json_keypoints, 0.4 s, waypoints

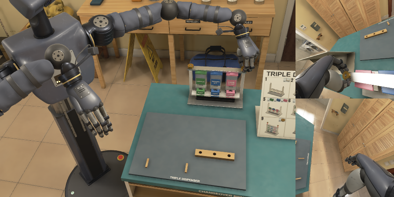R 483 -59 446, 0 0 -100, 100 0 0, 96, tips 15 -12 123, 21 106 124, 4 106 125, -13 107 122, -28 104 102. L 488 673 212, 0 1 -100, -94 34 0, 20, tips 16 -30 124, 24 -65 125, 6 -66 125, -10 -43 56, -22 -42 50. Base. Camera 1115 -275 1123, -60 39 -70, 63 77 -12
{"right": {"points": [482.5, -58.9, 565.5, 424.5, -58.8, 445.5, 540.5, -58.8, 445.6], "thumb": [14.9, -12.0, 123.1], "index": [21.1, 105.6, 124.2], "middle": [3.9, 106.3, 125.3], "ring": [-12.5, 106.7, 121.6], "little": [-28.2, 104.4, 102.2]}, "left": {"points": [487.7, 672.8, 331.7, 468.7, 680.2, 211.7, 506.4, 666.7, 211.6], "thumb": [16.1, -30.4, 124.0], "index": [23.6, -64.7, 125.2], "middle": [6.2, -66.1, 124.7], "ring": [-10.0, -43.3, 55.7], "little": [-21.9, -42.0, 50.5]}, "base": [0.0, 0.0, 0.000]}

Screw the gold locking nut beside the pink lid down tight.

{"right": {"points": [483.9, -58.6, 565.0, 425.7, -58.5, 445.1, 541.7, -58.5, 444.9]}, "left": {"points": [489.6, 673.9, 331.8, 479.4, 682.8, 211.9, 500.0, 666.7, 211.8], "thumb": [16.1, -31.4, 124.0], "index": [23.7, -64.9, 125.3], "middle": [6.2, -66.0, 124.7], "ring": [-10.3, -42.6, 55.9], "little": [-21.6, -42.0, 50.4]}, "base": [0.1, 0.1, 0.000]}
